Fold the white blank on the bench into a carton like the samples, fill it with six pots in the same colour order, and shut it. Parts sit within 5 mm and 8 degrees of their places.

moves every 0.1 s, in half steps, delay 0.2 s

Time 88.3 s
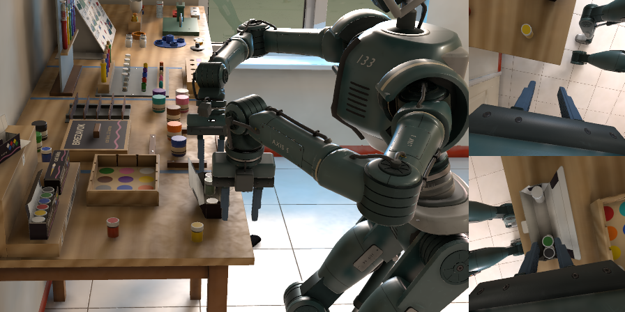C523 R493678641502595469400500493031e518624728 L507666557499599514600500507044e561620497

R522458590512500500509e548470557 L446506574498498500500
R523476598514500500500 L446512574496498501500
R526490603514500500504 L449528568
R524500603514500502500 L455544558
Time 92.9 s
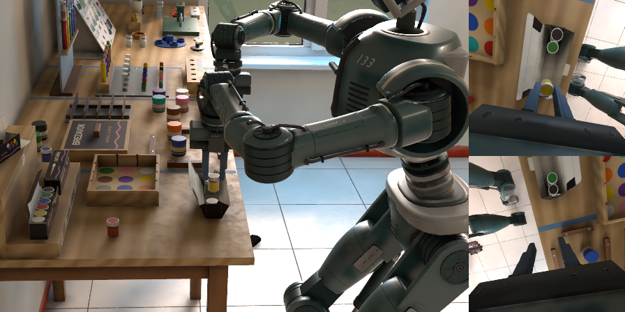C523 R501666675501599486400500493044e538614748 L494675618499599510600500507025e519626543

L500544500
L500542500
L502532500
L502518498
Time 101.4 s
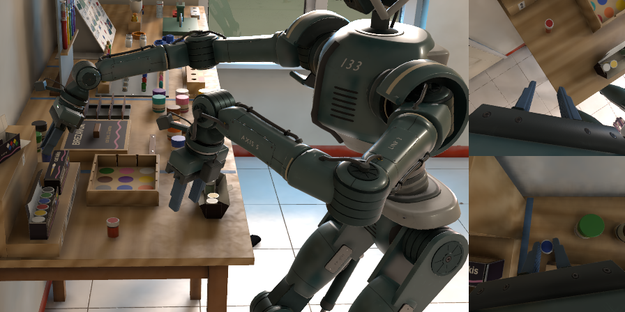C523 R389688678453586482465500594025e485628711 L481662561476595520564500576043e551624504

R516428487500492500500 L502498498
R536420472500482500500 L501498494
R556432458500474500500e519468539 L503500493
R568448446500466500500 L503500493
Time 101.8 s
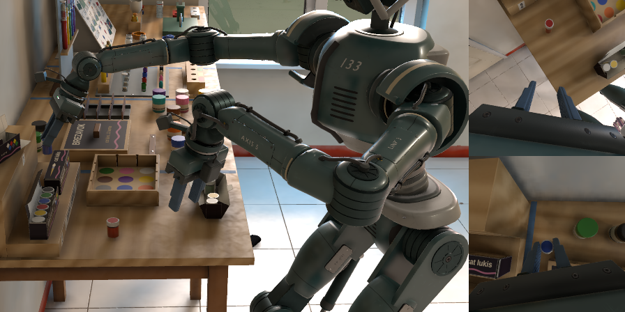C523 R390680677454587481463500593025e486625714 L481662561476595520564500576043e551624504

R575464440500464500500 L503500493
R577472440500462500500 L501500494
R577480440500462500500 L501500494
R575484440500464498500 L503500493
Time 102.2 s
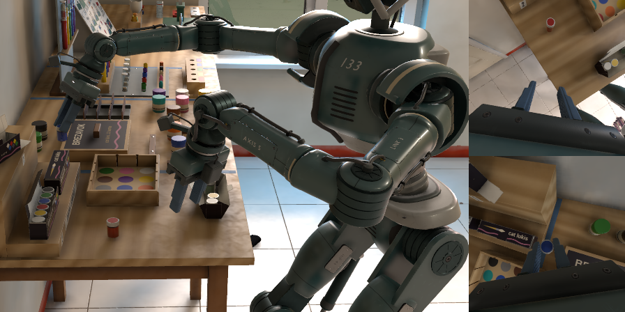C523 R403668666458587472444500583025e490620721 L482662559476595520564500576043e552624503

R575486438500464498500 L503500493
R577488438500462500500 L503500493
R577490440500462500500 L503500491
R575492440500464500500e503494504 L503500491
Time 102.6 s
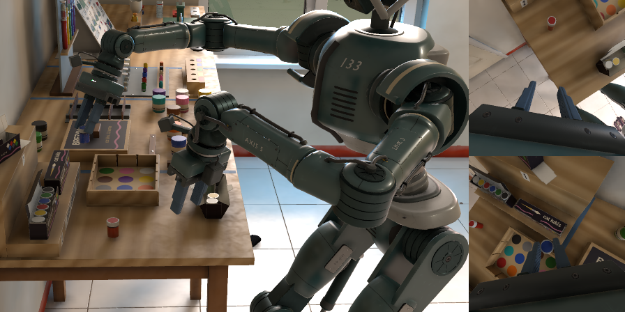C523 R419664654468587462424500565025e492620725 L482662558476595520565500576043e553624503

R575494440500464500500 L501500494
R575496440500464498500 L501500494
R577498440500462498500 L503502493
R575496440500462500500 L503500493
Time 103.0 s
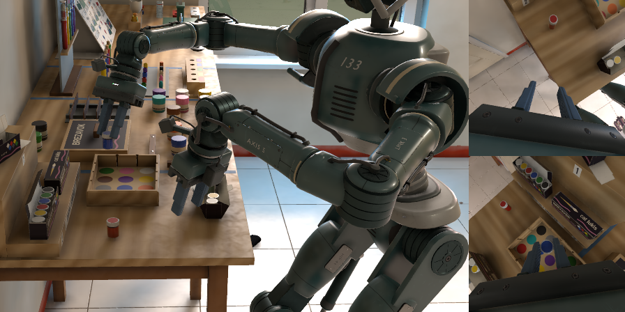C523 R435662641478587455410499543025e493619725 L483662556476595520564500576043e555624502

R577498440500462500500 L503500493
R577498440500464500500 L503500493
R577500440500464500500e481500475 L503500493
R575500440500464500500 L501500494
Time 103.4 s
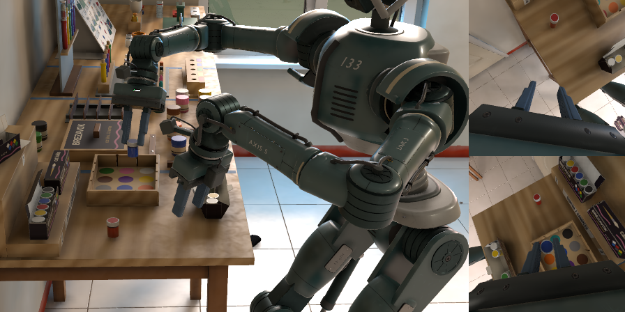C523 R451662629491587451401500517025e490620722 L483662555476595520564500576043e556624502

R575502440500464500500 L501500494
R575502440500464498500 L503500493
R575504440500462498500 L503500493
R571502443498464500500 L503500493
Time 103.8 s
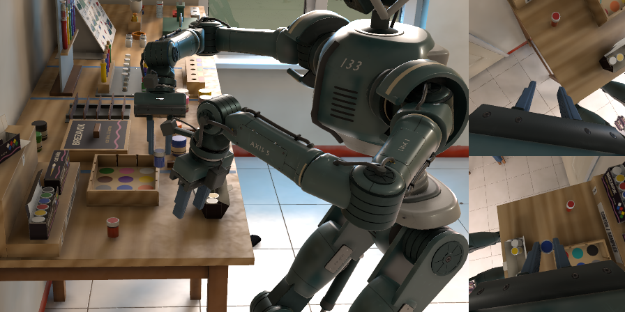C523 R465662618503587450400500494025e486621715 L484662554476595520564500576043e557624501

R545502466498478500500
R516500487
hold
hold
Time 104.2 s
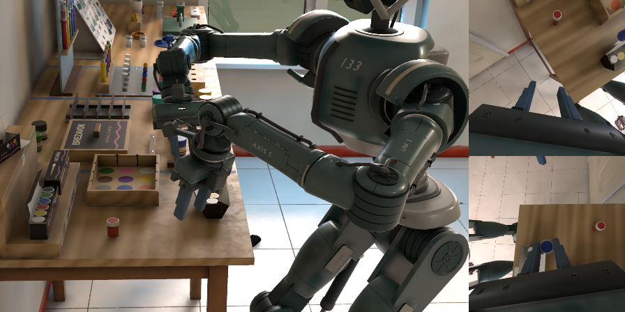C523 R480662606516587452405500469025e482623706 L484662552476595520564500576043e558624500

B499500499
B495501489
L500500500 B489503473
B481506455
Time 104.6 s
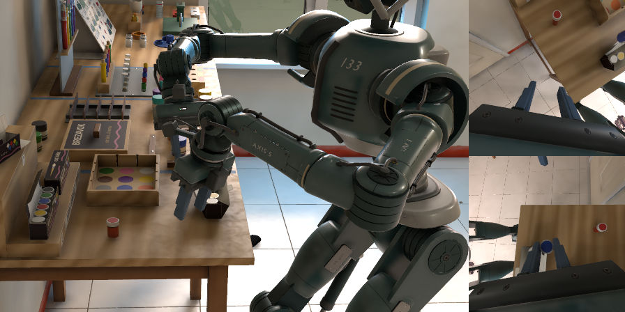C523 R481662606516586452405500468025e482623706 L484662553476595520565500576043e558624501

B476507443
B474508438
B477507444
B482505456
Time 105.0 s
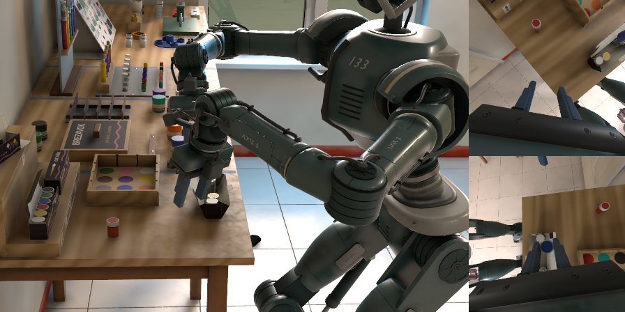C523 R487662620510586451402500481025e498623717 L484662567479595523574500567043e551624505

B490503475
hold
hold
hold
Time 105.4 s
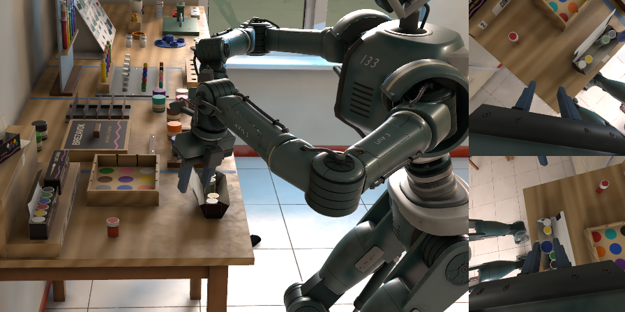C523 R494662631504586450400500492025e519623728 L485662579481595525581501559043e543624511

hold
hold
hold
R499524504500502500500 L459502507
R497550509 L416506517
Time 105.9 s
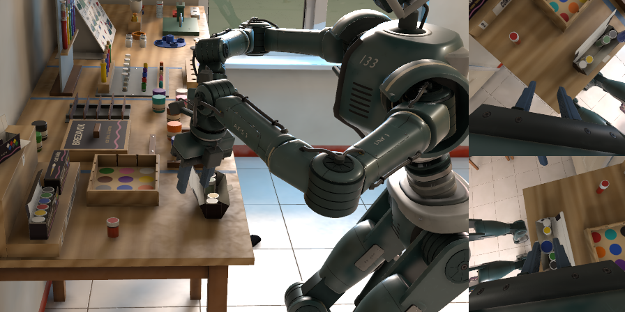C523 R494662631504586450400500492025e519623728 L484662579481595525581500559043e543624510

R497564509500502500500 L394510522
R497558505 L396514522500502500500
R500536500 L396518520
R500514500 L398526520
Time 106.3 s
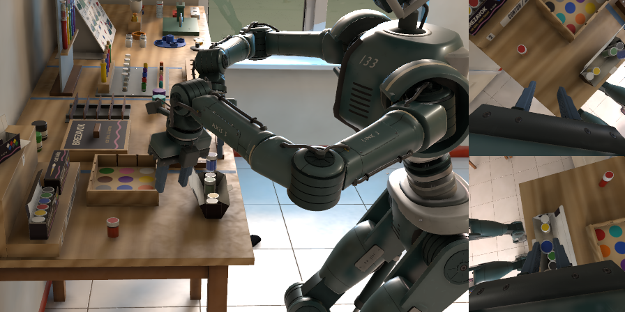C523 R493670632504586450400500493025e520627729 L471664581482595525581500559043e535625518

L410542518
L427554515
L457542509
L484518503
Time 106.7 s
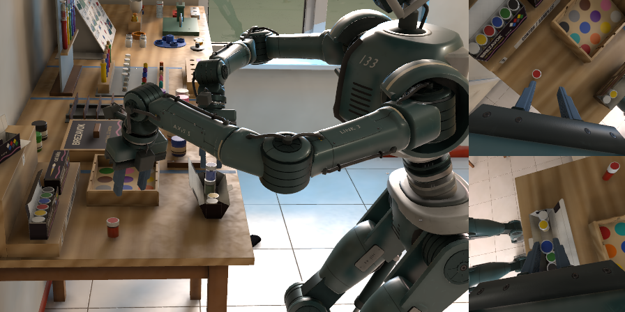C523 R493675632503586450400500493025e521629729 L451669584483595526582499558043e525626534

hold
hold
hold
hold
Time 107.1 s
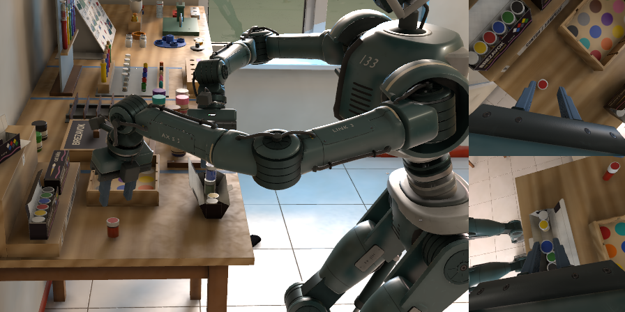C523 R493675632503586450400500493025e521629729 L445675585482595525582500558043e522627540

L498500500
L496500501
hold
hold
hold
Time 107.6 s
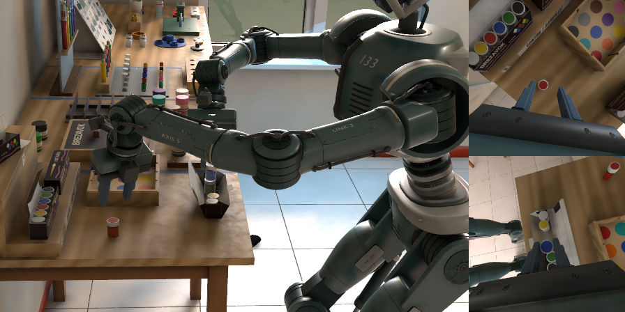C523 R493675632503586450400500493025e521629729 L445675585482595525582500558043e522627540

R500510500
R500522500
R500536500
R498544500 L500504500
R500542500 L497522496
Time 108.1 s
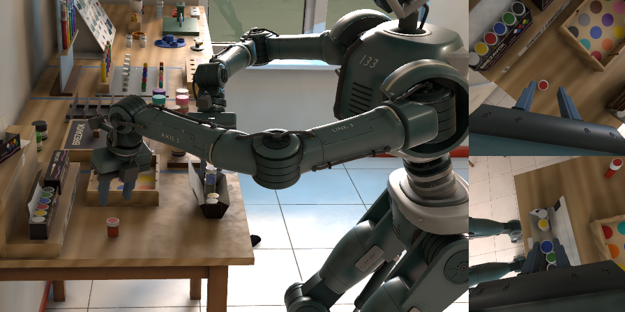C523 R493678632504586450400500493025e521630729 L445675585482595525582500558043e522627540

R500534500 L495544495e497512507
R499518504 L495554495
R499508506 L498548498500502500496
R499504506 L500536500
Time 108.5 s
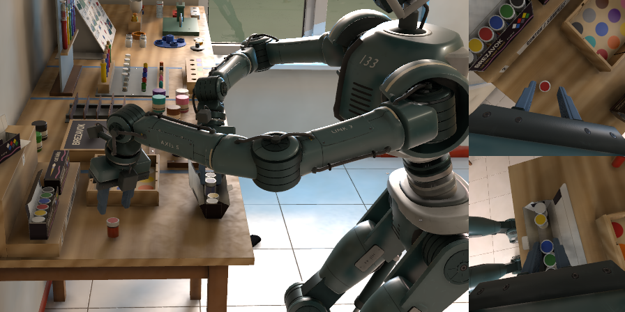C523 R493686632504586450400500493025e521633728 L444681584482595525581500558043e522629541

R500506502500500500510 L500522502500500500479
R500504500500500500506 L500512500
L500506500
hold
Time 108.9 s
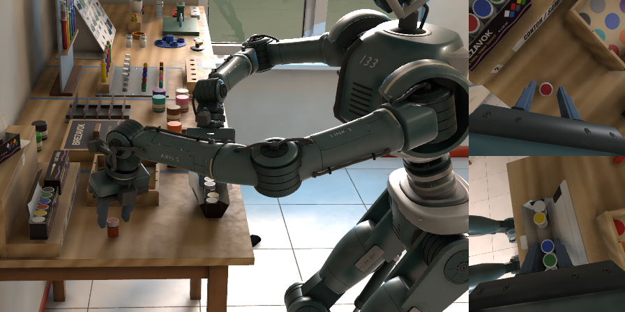C523 R493687633504586450400500493033e522634729 L444688584482595525582500558042e523632542

hold
hold
R500496500 L500496500
R500478500 L500476500
R500454502502500500500e495472505 L500452500
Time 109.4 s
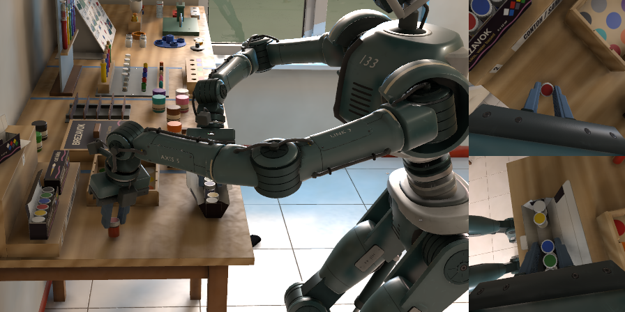C523 R493687633504586450400500493031e522634729 L444688584482595525582500558025e523632542

R503432516504500499500 L507424505500502500500
R506424534508500501504 L518412511500506500500
R512434559514500502500 L532410523498510500500
R516450578520500501503 L547420535498514500500e503466481
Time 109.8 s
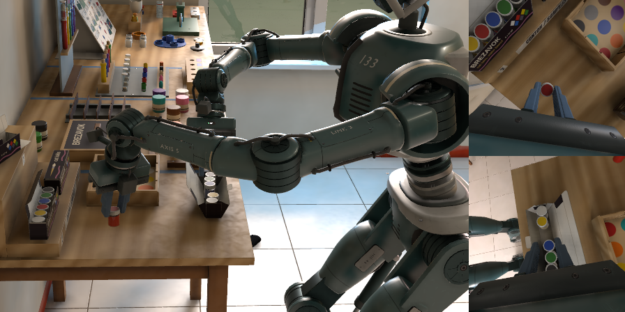C523 R493679634504587451400500493031e521629730 L444679585482595526582500557025e522629541

R516468591522500500500 L561436546500518500500e501472484
R514478595525500502503 L570450553500522498500e505482485
R517488599525500502500 L577464560500524498500e505494491
R517496601525500502503 L580476561500524500500e501496496
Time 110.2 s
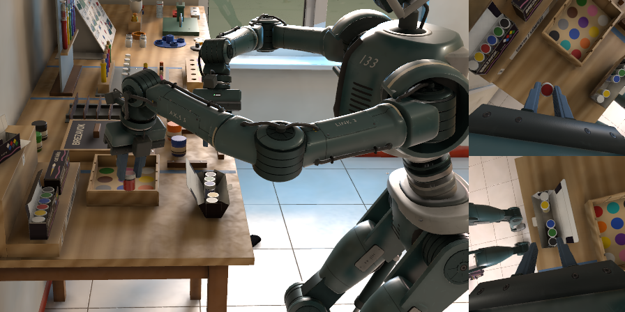C523 R496667649502593462400500493038e527622738 L453662592484595527587501549025e523622537

R518502602527500501500 L582492561500524500500e502504498
R516504595524500500500 L582502563502526498500e499508504
R510502559516500499500 L582512565502526498500e496512511
L580524563500526498500e496516513
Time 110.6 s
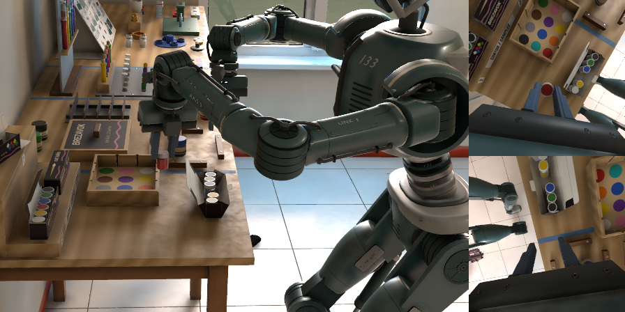C523 R500666670501598479400500493044e537617746 L469656605489595528594501534025e524621535

L575540558500524500500
L566554552502522500500
R500502500 L552572540502516498500
L535578528500512500500
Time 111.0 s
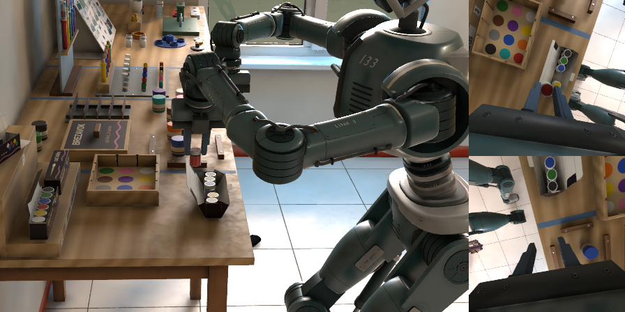C523 R501666678501599486400500493044e540616749 L485661618495595530599500516025e523624538

L519554515500506500500
hold
hold
hold
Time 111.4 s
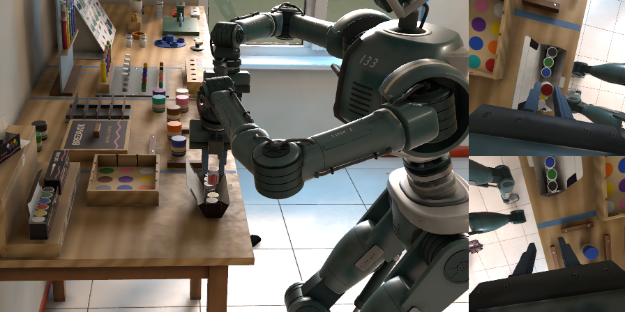C523 R501666678501599486400500493044e540617749 L494675625498595531600500507025e523632540

hold
L498510500
L496522503
L496536503
L498544502
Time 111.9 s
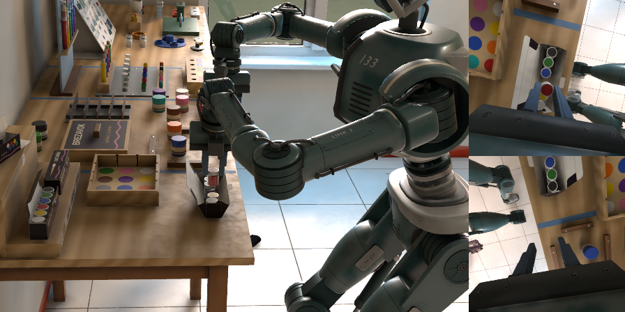C523 R501666678501599486400500493044e540617749 L493676625498595531600500507025e524633540

L500542500
L500532500
L500518500
L500508500
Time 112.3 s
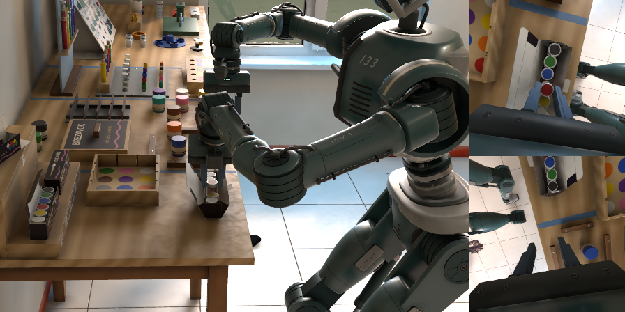C523 R501666678501599486400500493044e540617749 L493683625498595531600500507025e524637541

L500504500
L500506500500500500506
hold
L500500500
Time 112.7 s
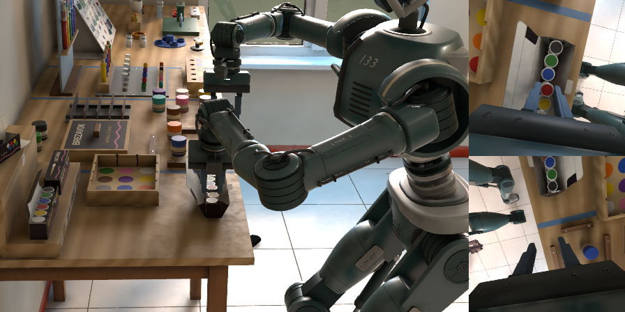C523 R501666678501599486400500493044e540617749 L493687625498595531600500507025e525638541

hold
L500496500
L500478500
R495500495500500500491 L500454498500500500505
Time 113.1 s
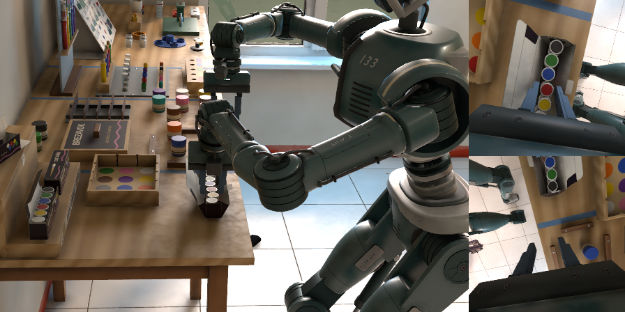C523 R501666678501599486400500493044e540617749 L493687625498595531600500507031e525638541

R477502472498500500500 L501430492496500501500e489460496
R458502442496500501485 L501420484492500501522e487444494
R447504426494500499500 L504440465482500503500e490446492
R444504424494500499491 L506468450476500504500e496462490
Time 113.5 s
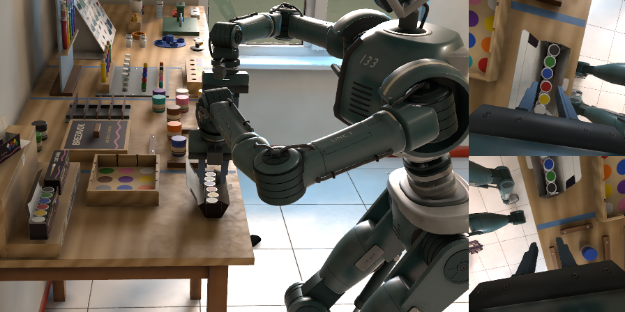C523 R499666676501599486400500493035e538617747 L493678625498595530600500507036e524634541

R447506426494500499500 L506488462482500503500
R447506426494500501491
R445508426494500501500 L500502498
R445510426492500501491
